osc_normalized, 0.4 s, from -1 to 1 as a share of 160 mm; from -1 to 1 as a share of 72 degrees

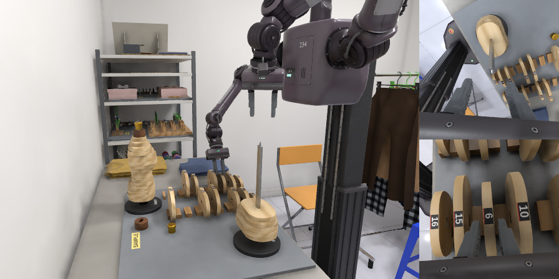R 301 -348 100, 2 49 -87, 100 -5 -1, 25. L 349 161 468, -13 -20 -97, 84 -55 0, 49. Base. Camera 736 898 580, -28 -93 -23, -96 29 0

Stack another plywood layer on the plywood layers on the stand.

[0.000, 0.003, -0.058, 0.001, 0.002, 0.000, 0.55, 0.000, 0.000, 0.000, 0.000, 0.000, 0.000, 0.11, 0.000, 0.000, 0.000]
